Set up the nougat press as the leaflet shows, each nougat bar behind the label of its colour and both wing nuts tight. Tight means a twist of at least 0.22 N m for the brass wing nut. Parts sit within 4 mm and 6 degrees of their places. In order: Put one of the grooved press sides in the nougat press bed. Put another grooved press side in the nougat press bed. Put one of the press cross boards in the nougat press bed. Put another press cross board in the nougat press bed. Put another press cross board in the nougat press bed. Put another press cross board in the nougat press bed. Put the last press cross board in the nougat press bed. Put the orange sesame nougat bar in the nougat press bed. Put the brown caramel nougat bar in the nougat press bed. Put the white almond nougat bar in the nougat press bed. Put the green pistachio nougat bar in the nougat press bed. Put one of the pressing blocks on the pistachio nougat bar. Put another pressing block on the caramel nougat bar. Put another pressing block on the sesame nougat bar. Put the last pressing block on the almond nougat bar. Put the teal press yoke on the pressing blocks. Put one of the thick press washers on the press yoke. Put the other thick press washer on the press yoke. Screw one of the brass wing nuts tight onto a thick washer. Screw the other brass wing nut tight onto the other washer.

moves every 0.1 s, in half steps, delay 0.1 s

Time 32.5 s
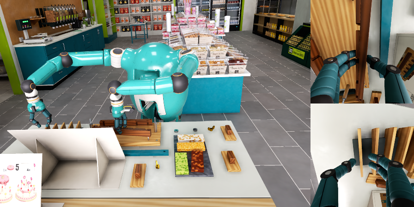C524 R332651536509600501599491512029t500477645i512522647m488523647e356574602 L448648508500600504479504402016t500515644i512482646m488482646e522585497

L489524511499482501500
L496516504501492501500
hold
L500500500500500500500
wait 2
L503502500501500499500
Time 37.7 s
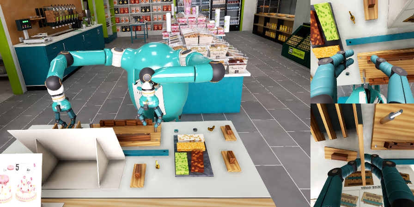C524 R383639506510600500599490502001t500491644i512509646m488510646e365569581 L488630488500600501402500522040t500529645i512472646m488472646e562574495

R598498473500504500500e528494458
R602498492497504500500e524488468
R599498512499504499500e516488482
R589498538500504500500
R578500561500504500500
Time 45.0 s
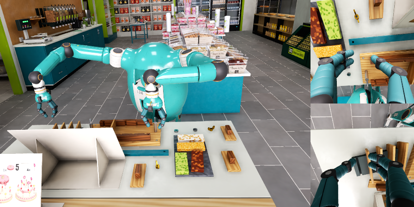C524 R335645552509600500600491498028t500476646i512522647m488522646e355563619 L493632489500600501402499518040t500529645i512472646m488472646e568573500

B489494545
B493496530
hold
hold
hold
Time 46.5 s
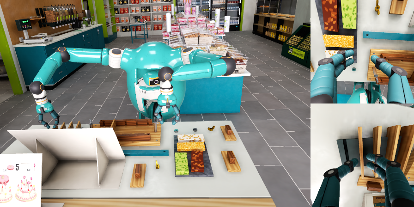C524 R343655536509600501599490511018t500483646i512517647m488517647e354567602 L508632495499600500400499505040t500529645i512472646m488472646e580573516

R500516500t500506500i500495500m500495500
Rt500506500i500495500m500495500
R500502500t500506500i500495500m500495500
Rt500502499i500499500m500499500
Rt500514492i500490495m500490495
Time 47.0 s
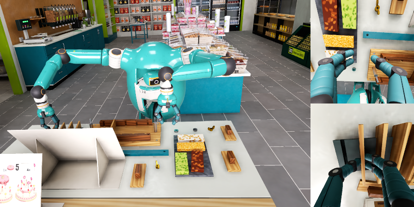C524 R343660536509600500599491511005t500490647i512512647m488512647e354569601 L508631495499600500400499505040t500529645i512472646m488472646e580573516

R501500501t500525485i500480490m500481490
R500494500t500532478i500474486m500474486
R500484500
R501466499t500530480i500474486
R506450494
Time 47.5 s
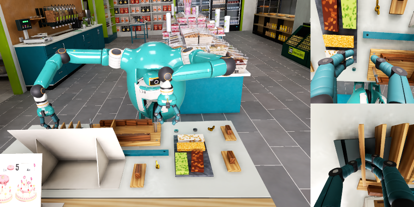C524 R343658536509600501599491511001t500492645i512511646m488511646e354568602 L508632495499600500400499505040t500529645i512472646m488472646e580573516

R523436480500502500500
R545434466500504500500
R564446451500504500500e509480472
R577464441
R581478437500504500500
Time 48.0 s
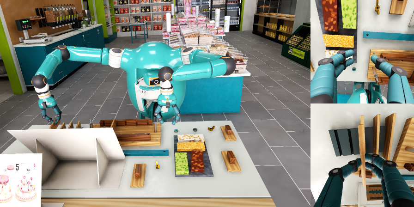C524 R354642528509600500599491509001t500492645i512511646m488511646e355563601 L508631495500600500400499505040t500529645i512472646m488472646e580573516

R584488437
R584492437500504500500
R586496437
R588498444500504500500e526502438
R591498449e528498441
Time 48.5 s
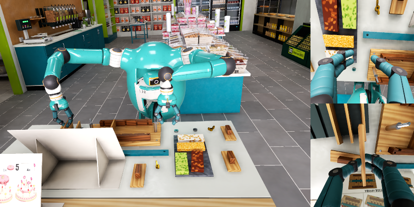C524 R378639511509600500599491506001t500492645i512511646m488511646e360564584 L508632495500600500400500505040t500529645i512472646m488472646e580573516

R598498459499502499500e530500442
R601498471499504499500e528500452
R603498485e527498459
R605500498500504500500e526496463
R603500510500504500500e524494468
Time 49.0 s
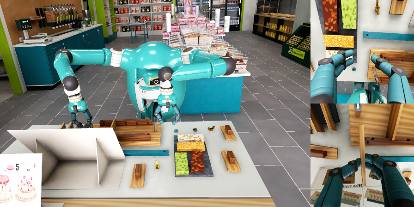C524 R405639503510600500600490502001t500492645i512511646m488511646e368564570 L508631495500600500400499505040t500529645i512472646m488472646e580573516

R602498523
R597496533499504499500
R596498543
R593498548500504500500
R592500550e527488473
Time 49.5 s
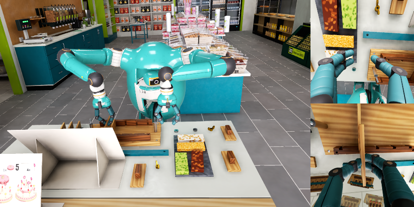C524 R433638512509600499600491499001t500492645i512511646m488511646e374562563 L508632495500600500400499505040t500529645i512472646m488472646e580573516

R592502553501504499500e534488469
R592502553e540492466
R588506548499502499500e543496463
R579512546499504499500
R554524534
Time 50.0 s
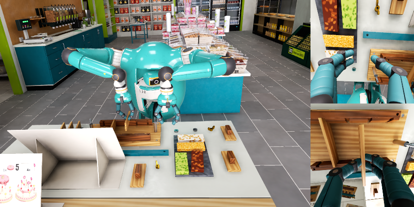C524 R457640526509600499599491496001t500492645i512511646m488511646e384560554 L508632495500600500400500505040t500529645i512472646m488472646e580573516

R530526516
R511520506
hold
Rt500529481i500473485m500474486
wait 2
R499504501501500499500
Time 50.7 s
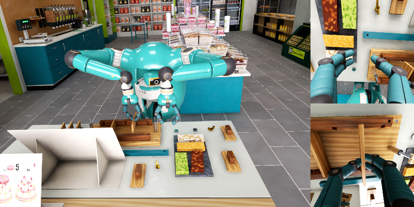C524 R463644530510600499599490495001t500492645i512511646m488511646e389563549 L508632495499600500400499505040t500529645i512472646m488472646e580574516

R499508504501500496500
R497510506501502496500
R497510503501502496500
R499510501
R500510500
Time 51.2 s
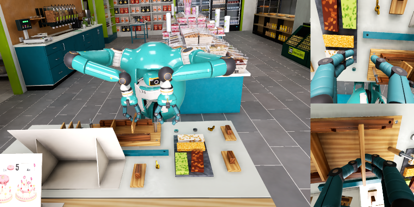C524 R463646531512599500599488494001t500492645i512511646m488511646e387564550 L508632495499600500400499505040t500529645i512472646m488472646e580574516

R501512501
R501512501
R500510500
R500510500
R500512500
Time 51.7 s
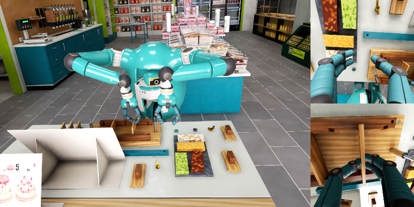C524 R463649531513599500599487494001t500492645i512511646m488511646e387566550 L508632495499600500400499505040t500529645i512472646m488472646e580574516

R500512500
R500510500
R500510500
R500512500
R500512500
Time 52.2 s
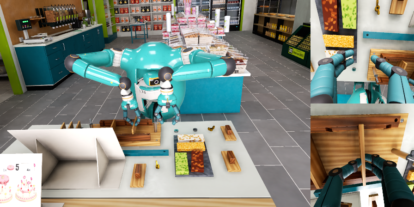C524 R463652531513599500599487494001t500492645i512511646m488511646e387569549 L508632495499600500400499505040t500529645i512472646m488472646e580574516

R500510500
R500510500
R500512500
R500510500
R500506500t500528482m500474485
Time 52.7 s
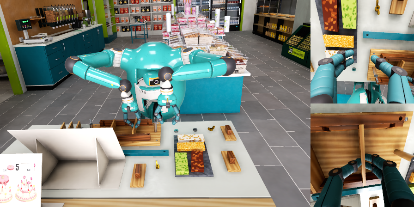C524 R463655531513599500599487494001t500492645i512511646m488511646e388571549 L508632495499600500400499505040t500529645i512472646m488472646e580574516

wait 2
Rt500515493i500486494m500486494
R500502500t500501500i500500501m500500501
R500500500t500499500i500501500m500501500
R499496501t500498500i500502500m500502500
R496476501500498500500t500497499i500503499m500503499e497478506
R487454504t500491500i500508500m500508500
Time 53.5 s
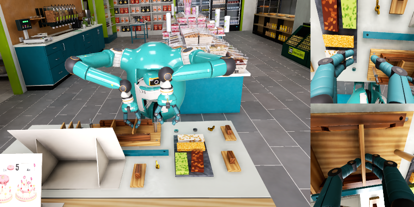C524 R463655531513599500599487494006t500490645i512512647m488512647e388571549 L508632495500600500400499505040t500529645i512472646m488472646e580574516

R453454515500498500500t500488500i500511500m500511500
R418468525501496501500i500507500m500507500
R401482531m500503500
R397490532500496500500e428482589
R395496534501494501500e433484595
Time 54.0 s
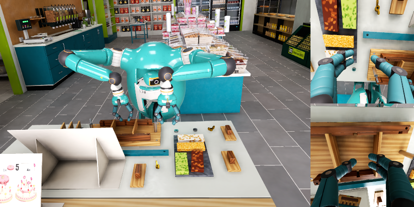C524 R450646535513599500599487497027t500478645i512522647m488522646e374563562 L508632495499600500400499505040t500529645i512472646m488472646e580574516

R397498532500494503500e443488596
R394500527500496503500e450492597
R392500522501496501500e462494595
R392500517501496501500e470490592
R390498511501494501500
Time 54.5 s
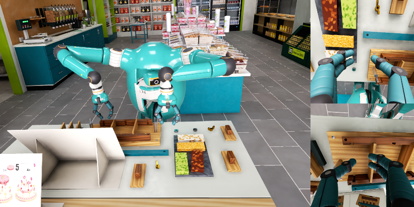C524 R418645543512599501599488501028t500477645i512522646m488522646e359560589 L508632495499600500400499505040t500529645i512472646m488472646e580574516

R391500507501494501500
R391502501501496501500
R390500494500496503500
R393498488500494503500
R393500486501494501500
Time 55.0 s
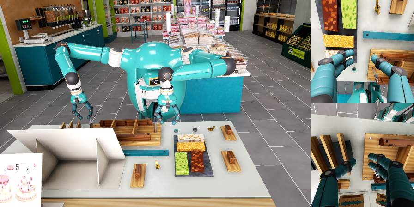C524 R388645544511599501599489506028t500477645i512522646m488522646e355559607 L508632495499600500400499505040t500529645i512472646m488472646e580573516

R393504486501496501500
R397508484500496503500
R405512487500496503500
R435522491499496501500e500504483
R465530496
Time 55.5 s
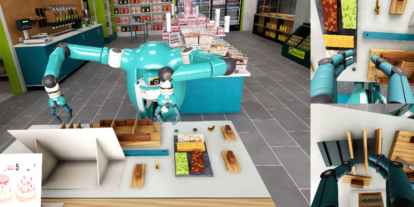C524 R361646540510599502599490509028t500477645i512522646m488522646e354561608 L508632495499600500400499505040t500529645i512472646m488472646e580573516

R486520497
R497508500501500501500
hold
hold
R500512497499500501500t500503500i500496500m500496500
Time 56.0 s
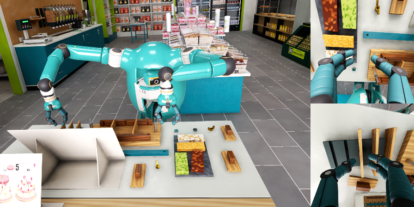C524 R354651539510600502599490511028t500477645i512522646m488522646e354562605 L508632495499600500400499505040t500529645i512472646m488472646e580573516

R500524494t500504500i500495500
R501532496499500501500m500495500
R500534497497500500500t500504500i500495500m500495500
R500528500t500504500i500495500m500496500
R500520500t500504500i500495500m500495500
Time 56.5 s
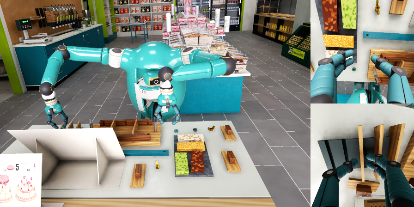C524 R354657538509600501599491511019t500481645i512517647m488517646e354564603 L508632495499600500400499505040t500529645i512472646m488472646e580573516

R500510500t500504500i500495500m500495500
R500504500t500504500i500495500m500495500
Rt500504500i500495500m500495500
Rt500504500i500495500m500495500
Rt500499500i500499500m500498500
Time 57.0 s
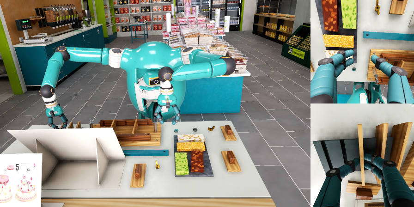C524 R354660538509600500599491511007t500487645i512511647m488511647e354565602 L508632495499600500400499505040t500529645i512472646m488472646e580573516

R500498500t500511495i500491496m500491496
R500494500t500524487i500482490m500482491
R500486500t500532480i500475486m500476486
R501468499
R506450494i500475486m500476486
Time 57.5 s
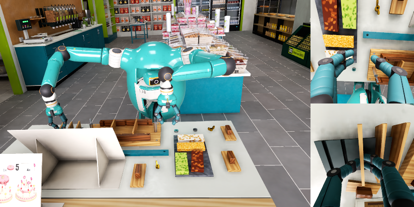C524 R354658538509600500599491511002t500489644i512508646m488508646e354564603 L508632495499600500400499505040t500529645i512472646m488472646e580573516

R521436479500502500500
R537430461500504500500
R554444444500504500500
R565464432501504501500e513494442
R571478427501504501500e519494428
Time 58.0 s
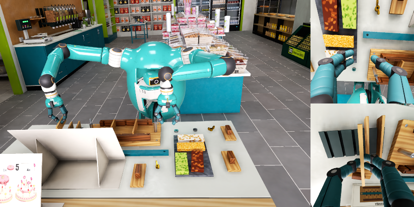C524 R360643532509600500599491509001t500490644i512508646m488508646e355561601 L508631495499600500400499505040t500529645i512472646m488472646e580573516

R574488424500504500500
R575494428499506499500
R579496432
R586498445500504500500
R593500458500504500500e533496442
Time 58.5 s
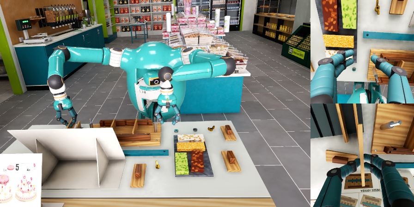C524 R383639510509600500599491505001t500490644i512508646m488508646e362561581 L508631495500600500400500505040t500529645i512472646m488472646e580573516

R599498478499504499500e530490453
R603496496499504499500
R602498517500504500500
R597498533499504501500
R592498547500504500500
